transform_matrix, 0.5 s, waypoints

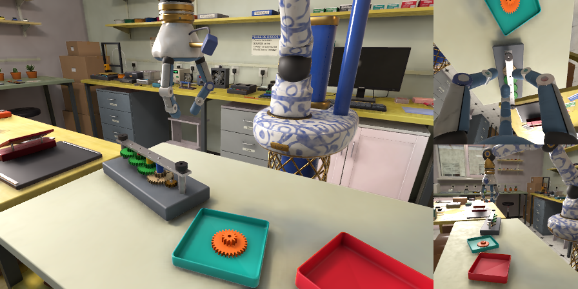R 591 -35 218, -1 0 -100, 71 -70 -1, 29, tips 0 -24 146, 19 11 145, -19 11 145. Camera 945 296 327, -77 -53 -36, -57 82 1
matrix: 0.702 0.712 -0.013 0.591 0.712 -0.702 0.002 -0.035 -0.008 -0.011 -1.000 0.218; gripper: 0.029; thumb: 0.000 -0.024 0.146; index: 0.019 0.011 0.145; middle: -0.019 0.011 0.145

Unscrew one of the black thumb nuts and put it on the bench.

matrix: 0.987 0.163 -0.002 0.600 0.163 -0.987 0.001 -0.035 -0.002 -0.001 -1.000 0.153; gripper: 0.038; thumb: 0.000 -0.027 0.147; index: 0.023 0.013 0.147; middle: -0.024 0.013 0.147
